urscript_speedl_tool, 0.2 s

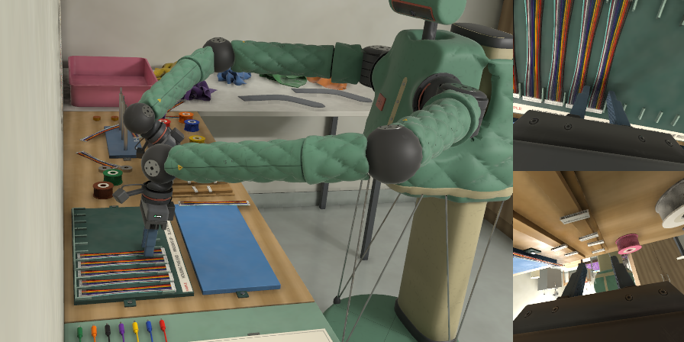R -124 697 1756, 76 64 13, -17 0 99, 45. L -189 738 1319, -12 99 -3, -27 0 96, 32. Base. Camera 1545, 3 37 93, 100 -9 0

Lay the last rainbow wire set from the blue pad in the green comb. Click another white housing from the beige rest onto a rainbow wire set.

speedl(in_tool([0.000, 0.000, 0.000, 0.00, 0.00, 0.00]), a=5) # right
rq_move(151) # right
speedl(in_tool([0.003, 0.002, -0.037, 0.00, 0.00, 0.00]), a=5) # left
rq_move(181) # left
set_base([0.000, 0.000, 0.00])
